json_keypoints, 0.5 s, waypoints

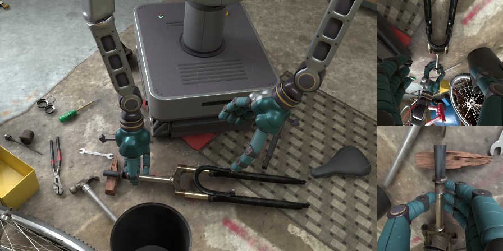R 487 -352 51, 26 0 -97, -94 21 -25, 19, tips 0 -26 231, 37 20 235, 0 21 234, -37 21 234. L 580 -21 325, -9 -47 -88, 98 -19 0, 175, tips 0 103 232, 37 -101 235, 0 -101 234, -37 -101 235. Camera 1372 -420 1402, -62 18 -76, 20 98 7
{"right": {"points": [455.9, -352.3, 167.3, 505.5, -356.4, 56.3, 468.5, -348.0, 46.4], "thumb": [0.0, -26.3, 231.4], "index": [36.8, 20.4, 234.9], "middle": [0.0, 21.2, 234.3], "ring": [-36.8, 20.9, 234.3]}, "left": {"points": [591.2, 34.4, 430.3, 676.3, -40.2, 324.7, 484.5, -2.6, 324.4], "thumb": [0.0, 103.0, 232.1], "index": [36.8, -101.0, 234.6], "middle": [0.0, -100.8, 234.5], "ring": [-36.8, -100.8, 234.6]}}

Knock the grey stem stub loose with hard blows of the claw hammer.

{"right": {"points": [456.1, -352.1, 167.0, 511.2, -357.9, 57.5, 463.0, -346.9, 44.6], "thumb": [0.0, -30.9, 231.6], "index": [36.9, 29.0, 234.2], "middle": [0.0, 28.1, 234.3], "ring": [-36.9, 27.8, 234.4]}, "left": {"points": [591.2, 34.4, 430.3, 676.5, -40.2, 324.7, 484.3, -2.5, 324.5], "thumb": [0.0, 103.2, 231.6], "index": [36.9, -100.6, 234.2], "middle": [0.0, -100.9, 234.4], "ring": [-36.9, -100.6, 234.1]}}
